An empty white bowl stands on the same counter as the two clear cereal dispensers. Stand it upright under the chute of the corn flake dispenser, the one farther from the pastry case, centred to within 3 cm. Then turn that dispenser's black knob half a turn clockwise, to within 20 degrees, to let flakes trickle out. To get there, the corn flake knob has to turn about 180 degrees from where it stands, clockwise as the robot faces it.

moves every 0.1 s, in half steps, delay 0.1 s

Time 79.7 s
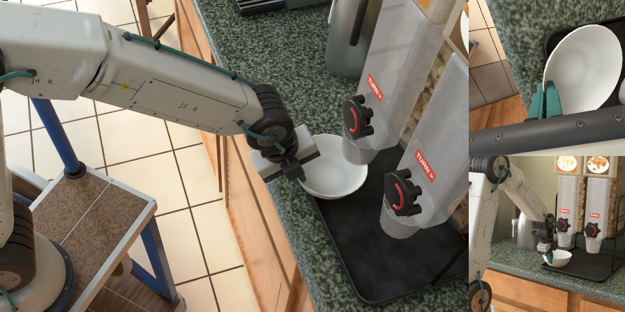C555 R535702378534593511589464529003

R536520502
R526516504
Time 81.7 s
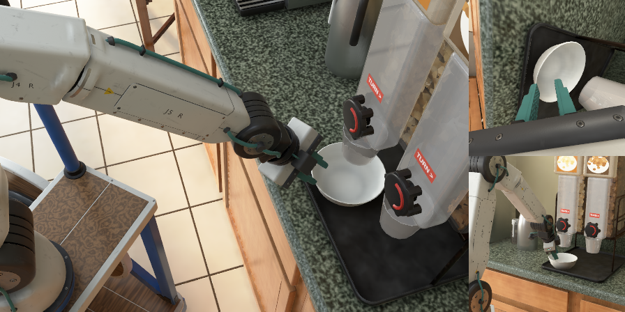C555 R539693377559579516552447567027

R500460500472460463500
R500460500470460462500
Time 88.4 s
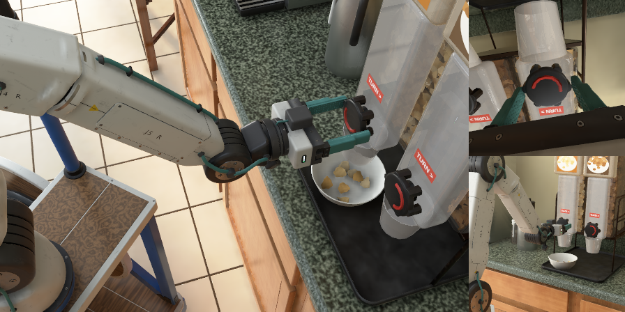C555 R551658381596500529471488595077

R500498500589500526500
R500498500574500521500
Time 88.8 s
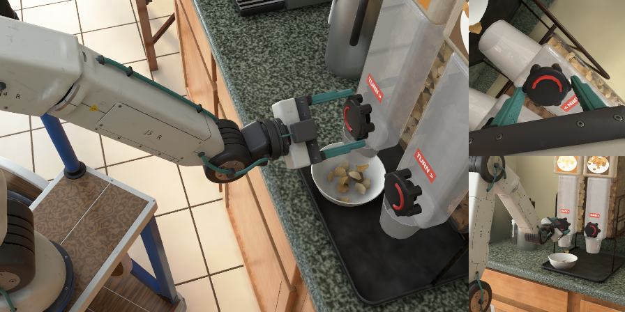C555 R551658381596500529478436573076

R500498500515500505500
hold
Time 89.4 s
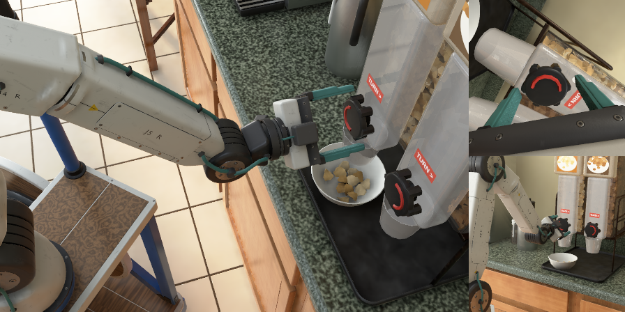C555 R551658381596500529479430569089

hold
R486500498
R471500493
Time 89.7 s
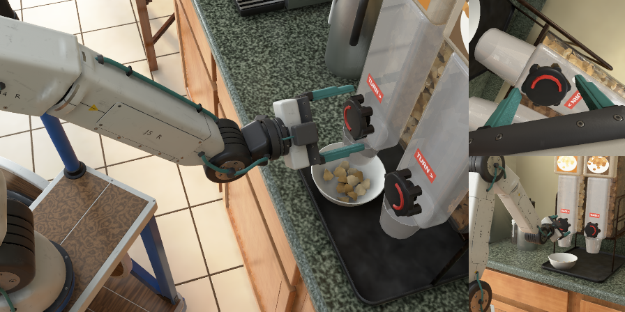C555 R551658381596500529479431569089

R454496486
R442492482
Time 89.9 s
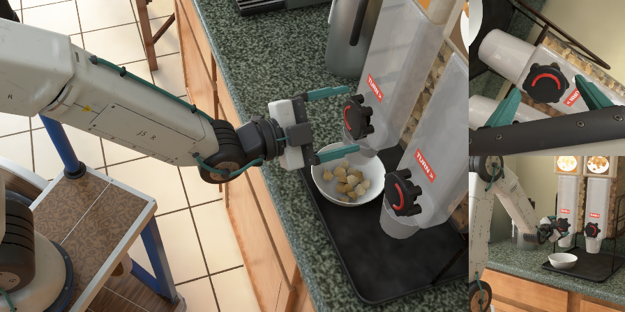C555 R547658380596500529479431569089

R436484481
R440480481
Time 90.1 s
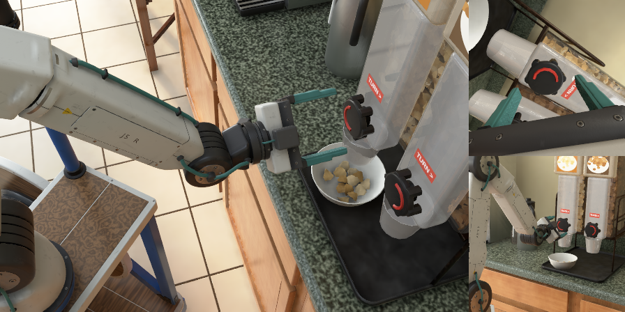C555 R542657378596500529479431569089

R454482486
R469486491
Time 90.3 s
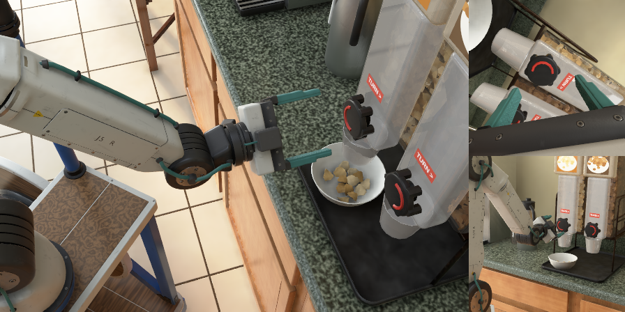C555 R535655376596500529479431569089

R485492495
hold
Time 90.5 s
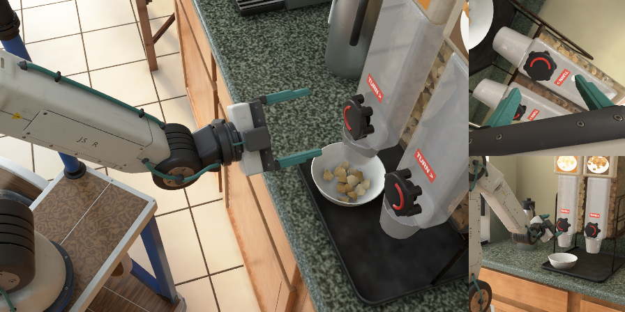C555 R531653375596500529479431569089

hold
hold
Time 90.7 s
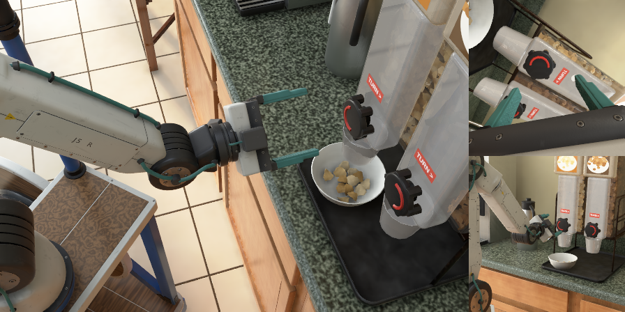C555 R531653375596500529479431569089

hold
hold
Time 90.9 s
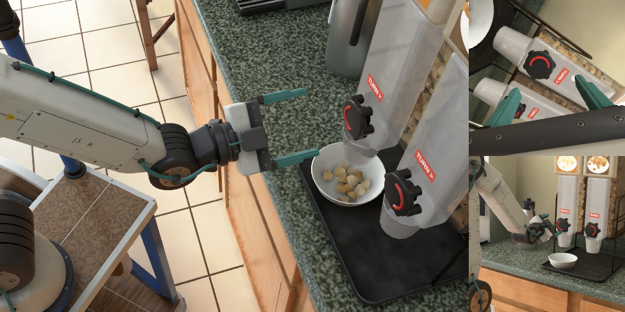C555 R531653375596500529479431569089

hold
hold
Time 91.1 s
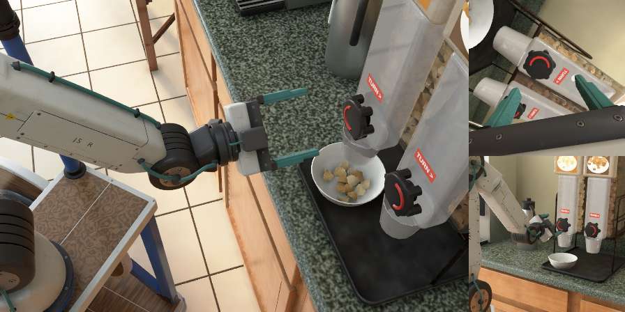C555 R531653375596500529479431569089

hold
hold
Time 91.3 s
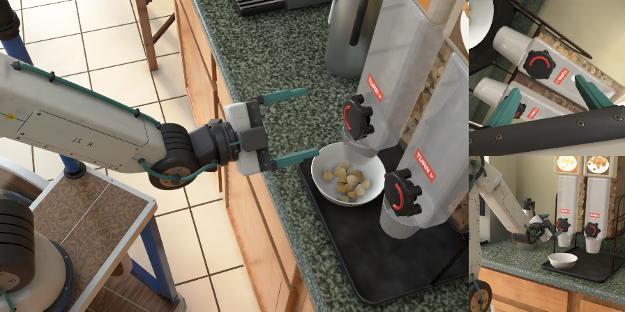C555 R531653375596500529479431569089

done
